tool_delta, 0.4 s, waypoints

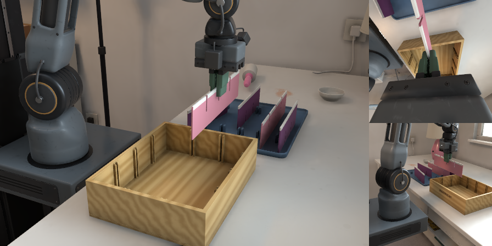R 75 269 834, 0 100 2, 90 1 -43, 3. Base. Camera 440, 0 39 92, 100 0 0

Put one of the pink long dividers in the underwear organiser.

R335520515500501498497 B500500500
